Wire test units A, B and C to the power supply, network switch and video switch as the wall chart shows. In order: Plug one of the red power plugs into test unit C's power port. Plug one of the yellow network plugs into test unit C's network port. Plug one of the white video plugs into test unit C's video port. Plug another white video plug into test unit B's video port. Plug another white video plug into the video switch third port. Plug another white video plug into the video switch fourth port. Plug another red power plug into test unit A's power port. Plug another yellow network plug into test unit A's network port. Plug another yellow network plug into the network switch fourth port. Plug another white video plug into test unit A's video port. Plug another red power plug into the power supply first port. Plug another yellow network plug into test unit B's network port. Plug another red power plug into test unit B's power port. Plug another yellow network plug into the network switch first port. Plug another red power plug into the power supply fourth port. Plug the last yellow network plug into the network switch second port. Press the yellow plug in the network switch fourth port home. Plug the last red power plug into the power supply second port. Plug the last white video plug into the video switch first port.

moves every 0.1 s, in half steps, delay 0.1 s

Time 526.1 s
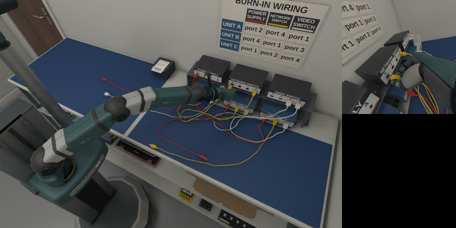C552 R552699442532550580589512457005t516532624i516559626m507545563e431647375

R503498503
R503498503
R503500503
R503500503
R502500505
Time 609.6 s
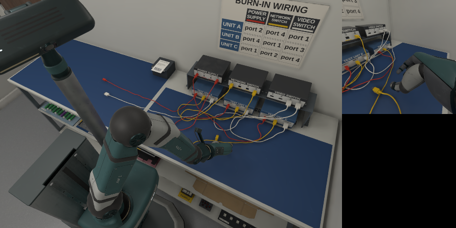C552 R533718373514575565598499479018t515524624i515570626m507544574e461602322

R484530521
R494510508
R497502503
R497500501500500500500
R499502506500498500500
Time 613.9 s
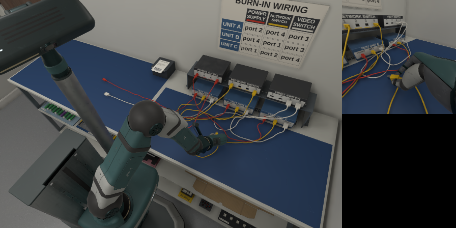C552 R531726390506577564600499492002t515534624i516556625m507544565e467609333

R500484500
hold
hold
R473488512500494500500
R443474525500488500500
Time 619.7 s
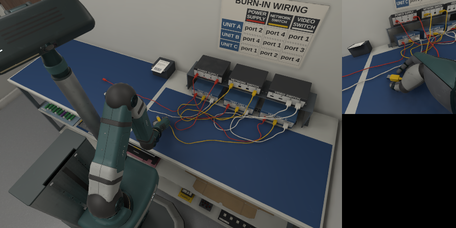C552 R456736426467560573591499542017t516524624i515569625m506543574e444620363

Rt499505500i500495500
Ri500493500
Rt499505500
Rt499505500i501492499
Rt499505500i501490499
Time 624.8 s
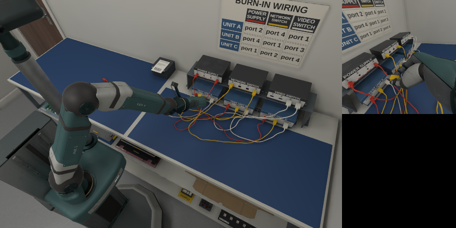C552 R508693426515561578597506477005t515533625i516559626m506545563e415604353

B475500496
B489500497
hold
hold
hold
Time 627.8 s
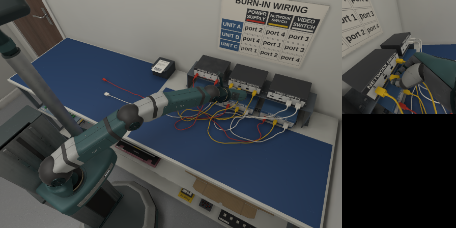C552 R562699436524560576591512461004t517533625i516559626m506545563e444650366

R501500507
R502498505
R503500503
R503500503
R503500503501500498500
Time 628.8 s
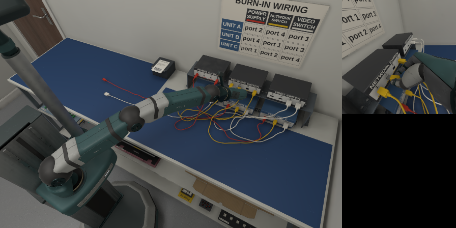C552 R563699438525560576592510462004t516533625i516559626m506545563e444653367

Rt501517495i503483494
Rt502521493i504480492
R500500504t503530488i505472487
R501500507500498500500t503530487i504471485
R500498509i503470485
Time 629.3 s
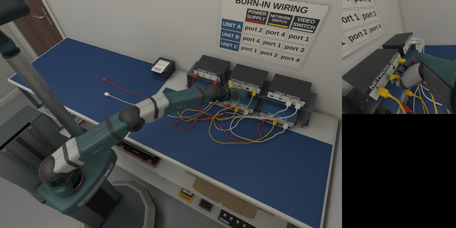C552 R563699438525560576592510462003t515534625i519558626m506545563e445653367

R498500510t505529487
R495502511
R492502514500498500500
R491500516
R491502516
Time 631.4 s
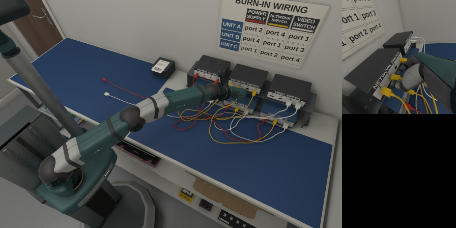C552 R562699439524558578590516460013t514528624i515567626m506545567e444653367

R492504479512514512500m500501504
R491504481509510509500
R492502490i500499500m500500502
hold
Rm500500501
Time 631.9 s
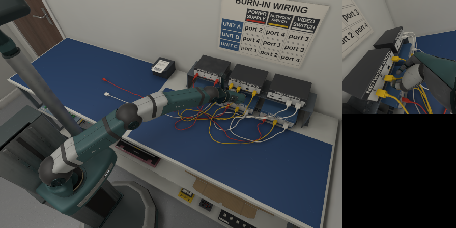C552 R560700434527553580585527454012t514528624i515566625m507545572e443648366

Ri500499500m500500502
hold
Rm500499501
hold
Rt501504500i500497500
R497500501t501505500i501496500
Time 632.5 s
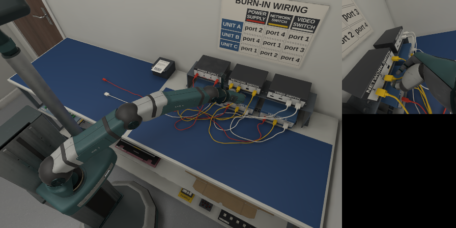C552 R561700434527553580585527454011t514528624i515565625m507544574e443648366

R497500503i500495500
R497500503t500505500i500495500
Rt500504500i500496500
R497502501t500504500i501495500
R497502503t500505500i501495500
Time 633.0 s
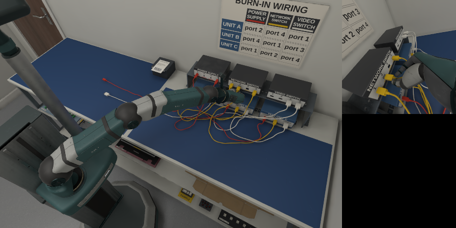C552 R560700435527553580585527454001t515535625i516558625m507543574e443647366

R497500507499498502500t500505500i501495500
R498498510t500502499i500497499
R501498512t501511496i502488496m500500499
R502500514t502518493i503481492m500500497
R501500518501498498500t503522492i504478491
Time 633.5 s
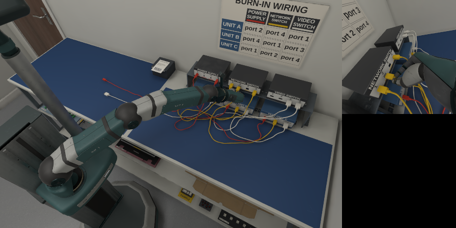C552 R560700436526554580585527455000t515538624i516555626m507544573e443649366

R503498521m500500497
R504498524m500500497
R502502525500498500500m500500497
R502500521m500500497
R502502519
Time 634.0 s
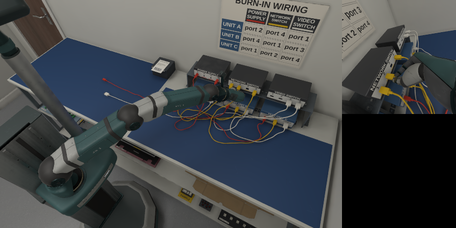C552 R560700437525554580585527455000t514540624i516556626m507544569e444651367

Rm500500497
R502502521
Rm500500497
R502502519
hold
Rm500501499
R500502520
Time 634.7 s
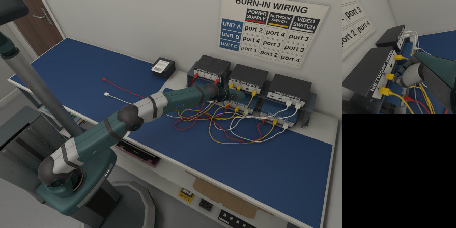C552 R561699437525554580585527455000t514540624i516555626m507544564e444652367

R499502513t502515494i503483493m500501501
R498500504500500500500t501503498i501495497m500500504
R500500500t501493500i500506499m499499509
R497500501t500491500i499508499
R498496499500500500500t500490500i499508500
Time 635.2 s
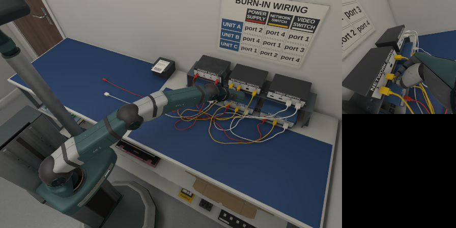C552 R560700437525554580585527455000t515536624i516558625m506544570e444650367

R500494496t500495500i499507500m500500503
R495482487i499502500
R488462479500502500500
R480448467t500501500i500499500
R473444457500504500500
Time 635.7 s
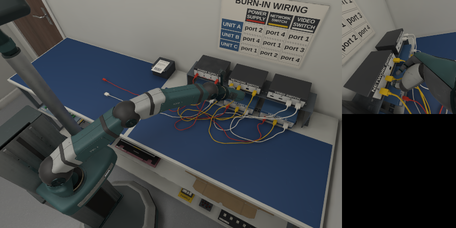C552 R559694433526554580584527454010t515530624i515564625m506544574e442644365

R474452460
R478462470
R488480483499502502500
hold
hold
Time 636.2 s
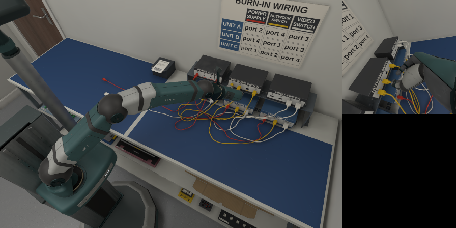C552 R553684425528554579583528452009t515530624i515564625m506544574e436629360

R500498500
hold
hold
R496500470498500490500t500498500i500501500
R491498437495498482500
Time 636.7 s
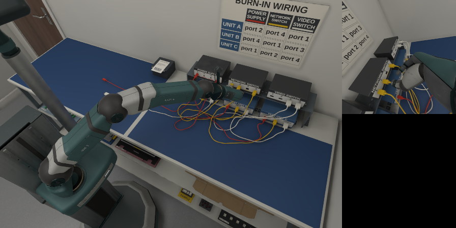C552 R554684425528554579583527452009t515530624i515564625m506544574e436629360

R486496410492500474500
R484498400491500472500
R487500413492502474500
R490500434493502481500
R494500464495502491500
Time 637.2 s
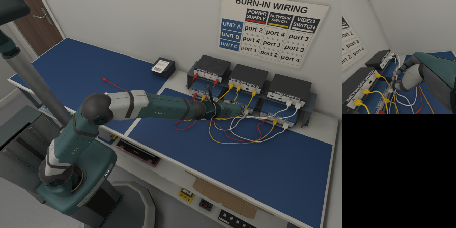C552 R551683401542552575586503450011t515528624i515565625m506544574e430617350

R499500488497500497500
hold
hold
B501500500
B509500502
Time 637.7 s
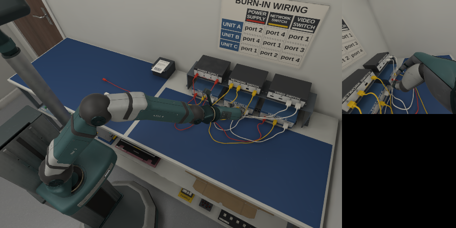C552 R550683398543552574586500450011t515528624i515565625m506544574e429616349

B522500504
B531500506
B528500506
B515500504
hold
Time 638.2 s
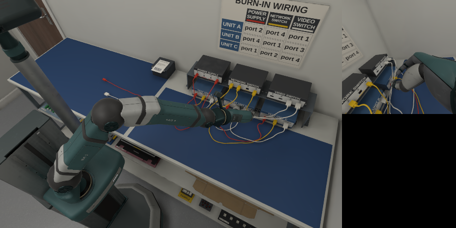C552 R560684395542552575587500451011t515528624i515565625m506544574e438616344

hold
hold
hold
hold
hold
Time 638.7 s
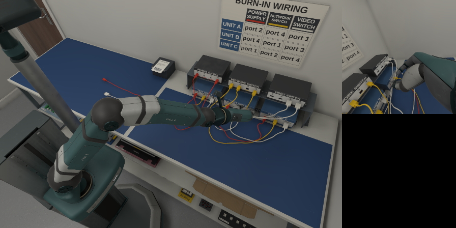C552 R559683396542552574587500451011t515528624i515565625m506544574e439616344

R514500522500498500500
R529500548500494500500
R539500568500492500500
R544500577500492500500
R540500567500494500500
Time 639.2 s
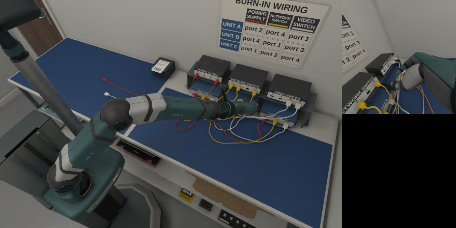C552 R567683409538552576590500456011t515528624i515565625m506544574e445625350

R530500551501496498500
R514498526501498498500
hold
hold
hold
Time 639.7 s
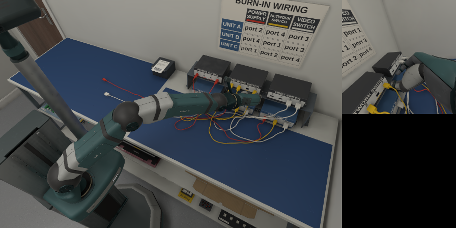C552 R571683416536552577591500458011t515528624i515565625m506544574e448631353

R511526518508504512500
R523552537515508524500
R527564543515508524500
R523558537512508521500
R514546522508504512500
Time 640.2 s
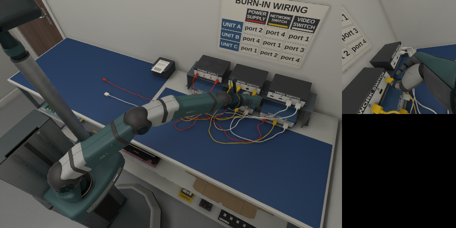C552 R576694424532550580587518454011t515528624i515565625m506544574e453643357

R508534512
R502518505
hold
hold
hold
R503500499t500504500i500497500
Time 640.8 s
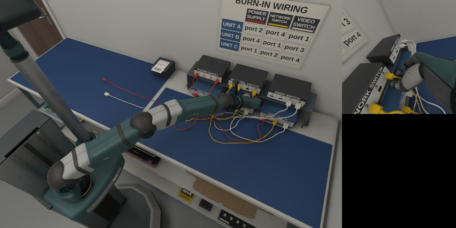C552 R577700426532549581586522453011t515528624i515565625m506544574e456653359

R503500499
R503500499t500504500
Rt500503500i500497500
Rt500503500i500497500
Rt500503500i500497500
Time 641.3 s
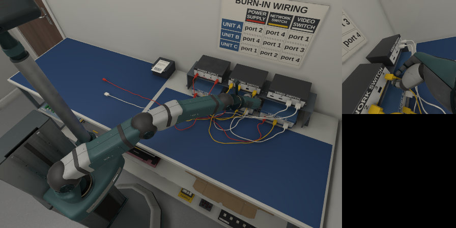C552 R577700426532549581586522453005t515533624i516562625m506544574e456654359

Rt500503500i500496500
R497498501t500503500
R498498505t500503500i500496500
R500496509t500498500i500496500
R501498512t500501499i500498499
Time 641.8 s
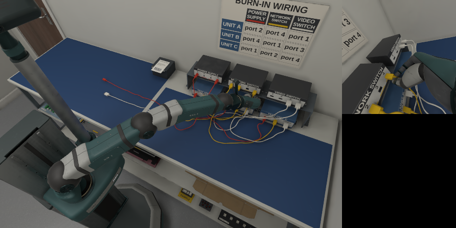C552 R577700427532549581586522453000t515537624i516557625m506544574e456654359

R500498513500498500500t501508497i502491496m500500498
R498498514t502516494i503485493m500500497
R497498516t502517494i503483493m500500497
R497498516m500500497
R499498517m500500497
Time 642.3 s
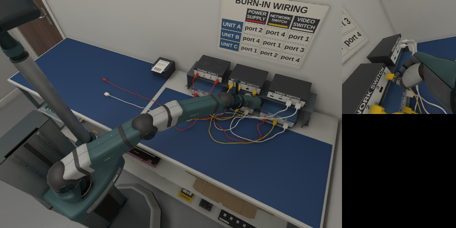C552 R578700427531550581586522454000t515539623i516556625m506544571e456656360

Rt502515494m500500497
R501498516m500500497
hold
Rm500500497
hold
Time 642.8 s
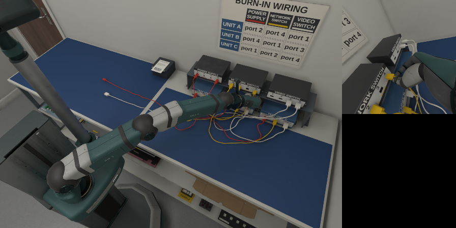C552 R578700427531550581586522454000t515540623i516556625m506544567e457657360

hold
R498498510t502513495i503484494m500500499
R497500501498500499500t501505498i501493497m500500502
R498500499t500494501i500503500m500501504
R498498499t499491501i499507500m500499505
R496496498t499491501i499508501m500500504
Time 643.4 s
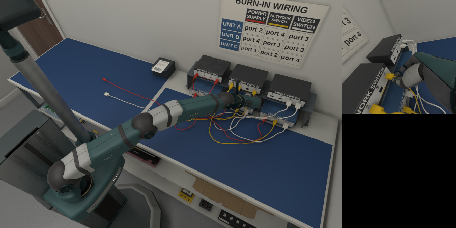C552 R578700427531550581586522454000t516538623i516557625m506544567e456656359

R497492497i499507501
R492478488500502500500t500498500i499502500m500500502
R488460479m500500502
R478446466500504500500i500499500
R472446456m500500502
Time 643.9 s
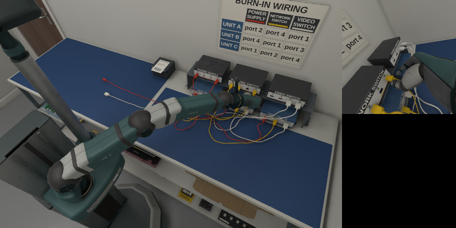C552 R576695424532550581585522453009t515530624i515564625m506544572e455648358

R474452460500504500500
R481464469
R491482485
R497496497499500502500
hold
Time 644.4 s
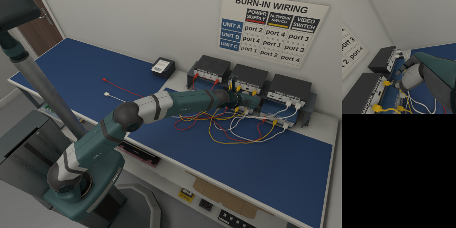C552 R571684415534550580584522450009t515530624i515564626m506544574e449632353

R500500500
R496500500498498499500t500496500i500504500
R470508508486488498500
R440516517473478497500m500499500
R412522524460466495500
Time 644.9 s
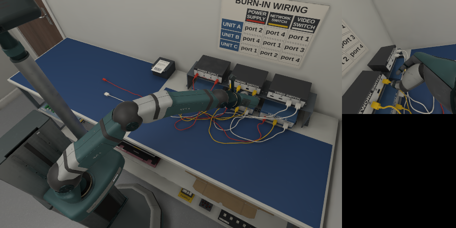C552 R568686416531554578586519453013t515527624i515566626m506544574e447630353

R396528532452456494500
R386532538451450493500
R381534538451448491500
R381534538451446491500
R381536540451442491500
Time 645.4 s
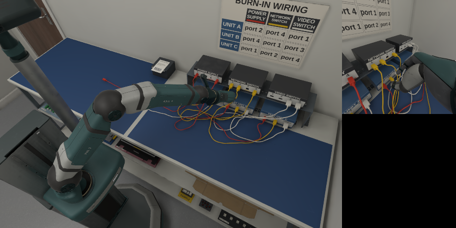C552 R539695423509582557599498487014t515526624i515567626m507543574e436617354

R380536542454440490500
R377536543454438490500
R377536543457436489500
R382536541461438489500
R401530534469446490500
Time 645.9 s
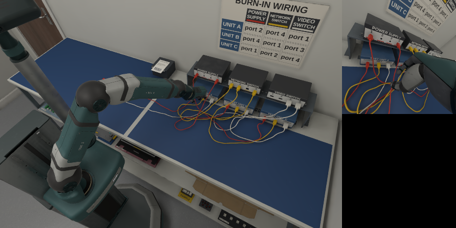C552 R507705432497598518589494545014t515526624i515567626m507543574e425611358

R427522526476460494500
R458512516487478499500
hold
hold
R499500502500500500500
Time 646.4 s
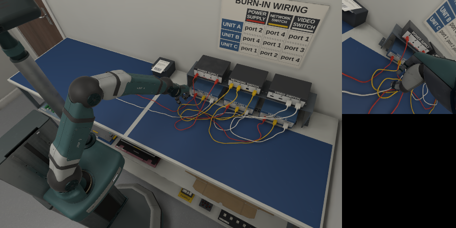C552 R491710436500600500571500570014t515526624i515567626m507543574e420610361

hold
hold
B496500500
B490500500
B482500500
B474500499
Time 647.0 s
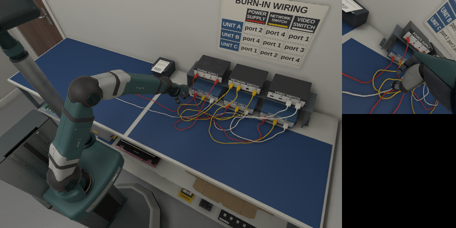C552 R488710438500600500571500570014t515526624i515567626m507543574e416610364

B467500499
B461500499
B455500499
B449500498
B444500498
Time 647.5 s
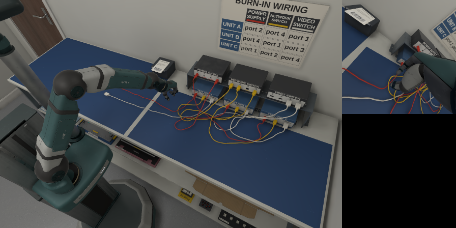C552 R473710447500600500571500570014t515526624i515567626m507543574e402610372

B440500499
B436500499
B433500499
B431500498
B429500498
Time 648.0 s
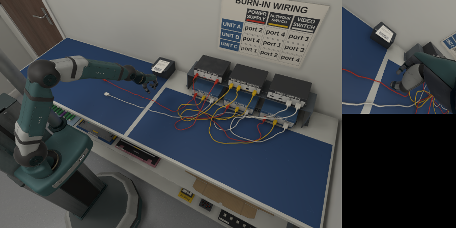C552 R444710463500600500572500570014t515526624i515567626m507543574e373610389

B429500499
B430500499
B431500499
B433500499
B436500499
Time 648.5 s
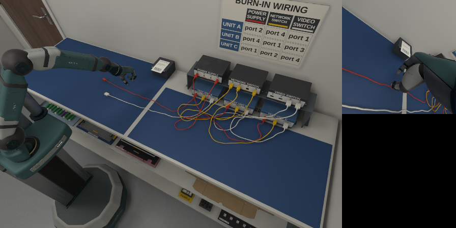C552 R408710484500600500572500569014t515526624i515567626m507543574e333610412

B440500498
B443500499
B448500499
B454500499
B461500499
